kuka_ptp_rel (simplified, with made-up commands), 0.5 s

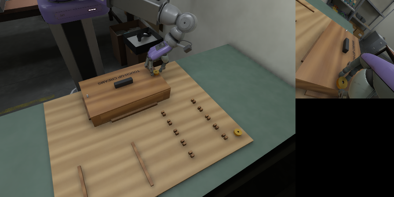R joints -32 81 202 -24 -109 137, 603 246 896, 0 0 -100, -31 -95 0, 25, tips 9 27 121, 25 67 123, 5 66 122, -8 29 65, -17 31 56. Torso joints 700. Base. Camera 1110 -54 1384, -59 30 -75, 46 89 0

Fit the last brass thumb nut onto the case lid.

PTP_REL {A1 0.34, A2 1.72, A3 -0.6, A4 -1.11, A5 -0.88, A6 -2.49}
GRIP(31.6)
SET_thumb({thumb_x 4.2, thumb_y -0.7, thumb_z 1.1})
SET_index({index_x -0.6, index_y 1.1, index_z 0.0})
SET_middle({middle_x 0.9, middle_y 2.2, middle_z 1.0})
SET_ring({ring_x -0.4, ring_y 1.9, ring_z 10.0})
SET_little({little_x -0.9, little_y 0.2, little_z 9.3})
